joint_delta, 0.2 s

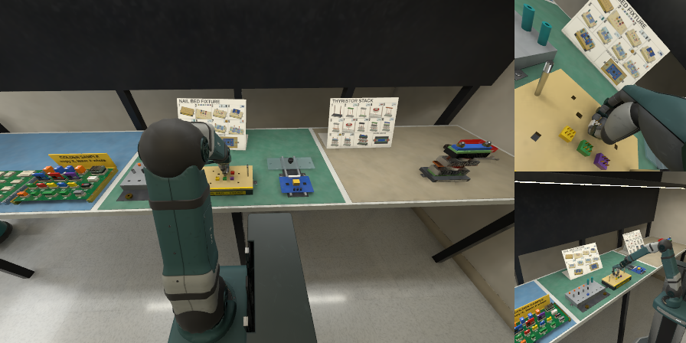R joints 90 17 116 9 0, 78 -537 66, 0 -1 -100, 1 -100 1, 8, tips 17 34 124, 21 58 125, 5 58 124. Torso joints 609. Base. Head -92 43. Camera -63 92 648, -2 -73 -68, -100 3 0

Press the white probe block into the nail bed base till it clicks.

R500506501499500492t501520493i499488496m500495498 T499 B500500500
